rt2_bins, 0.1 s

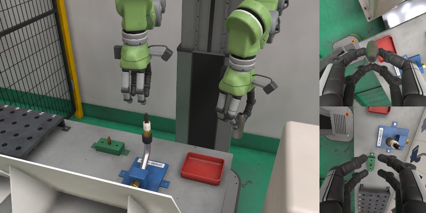R 502 -82 214, -1 0 -100, 99 14 -1, 20, tips 18 -18 147, 18 18 147, -18 18 147, -18 -18 147. L 470 167 170, 0 -1 -100, 91 -42 1, 19, tips 19 16 145, 18 -19 145, -18 -4 145, -18 5 145. Base. Camera 1146 204 627, -80 -28 -54, -33 95 -1

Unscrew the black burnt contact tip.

0 136 134 129 128 128 98 214 128 128 128 128 128 128 128 128 128 128 128 128 122 142 120 128 128 148 247 128 128 128 128 128 128 128 128 128 128 128 128 128 128 128
